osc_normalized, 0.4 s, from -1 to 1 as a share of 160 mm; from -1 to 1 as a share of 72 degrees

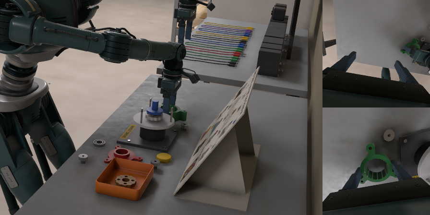R 458 124 866, -1 0 -100, 1 -100 0, 81. L 441 352 1062, 0 0 -100, 0 -100 0, 110. Base. Camera 841 -1533 1540, -22 90 -37, 96 27 8

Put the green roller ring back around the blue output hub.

[-0.001, -0.004, 0.516, 0.000, 0.000, 0.000, -0.32, 0.000, 0.000, 0.000, 0.000, 0.000, 0.000, -1.00, 0.000, 0.000, 0.000]
